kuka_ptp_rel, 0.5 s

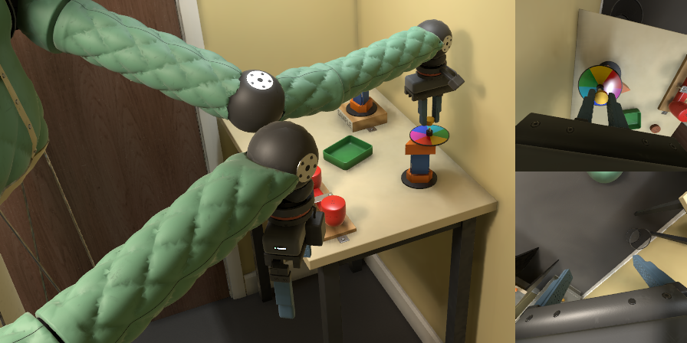R joints 72 48 -72 110 -100 98 -121, 743 -219 386, 0 0 -100, 0 100 0, 110. L joints 68 -10 81 67 -67 -85 65, 895 573 172, 1 0 -100, -86 -51 -1, 22. Torso joints 910. Base. Camera 937 -899 1072, -26 78 -57, 96 24 -11

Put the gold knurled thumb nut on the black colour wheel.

L: PTP_REL {A1 -0.06, A2 0.14, A3 0.03, A4 -0.07, A5 0.07, A6 0.03, A7 -0.09}
L: GRIP(0.2)
